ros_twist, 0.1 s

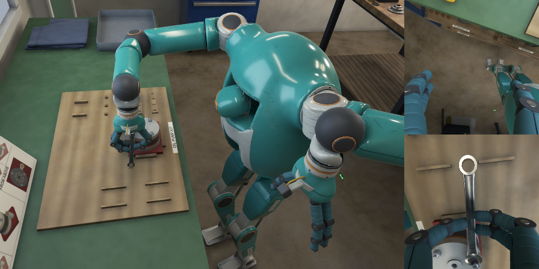R 459 -68 82, 2 0 -100, 95 -30 2, 8, tips 0 -14 129, 12 11 130, -12 11 130. L 233 399 265, 1 0 -100, 0 -100 0, 126, tips 0 75 145, 12 -74 147, -12 -74 147. Base. Camera 602 619 822, -36 -62 -69, -90 43 7

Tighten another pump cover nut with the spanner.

right_twist: {linear: {x: 0.000, y: -0.033, z: -0.001}, angular: {x: 0.00, y: 0.00, z: 0.00}}
right_gripper: {position: 0.000}
right_thumb: {thumb_x: 0.000, thumb_y: 0.000, thumb_z: 0.000}
right_index: {index_x: 0.000, index_y: 0.000, index_z: 0.000}
right_middle: {middle_x: 0.000, middle_y: 0.000, middle_z: 0.000}
left_twist: {linear: {x: 0.000, y: 0.000, z: 0.000}, angular: {x: 0.00, y: 0.00, z: 0.00}}
left_gripper: {position: 0.126}
left_thumb: {thumb_x: 0.000, thumb_y: 0.000, thumb_z: 0.000}
left_index: {index_x: 0.000, index_y: 0.000, index_z: 0.000}
left_middle: {middle_x: 0.000, middle_y: 0.000, middle_z: 0.000}
cmd_vel: {linear: {x: 0.000, y: 0.000}, angular: {z: 0.00}}
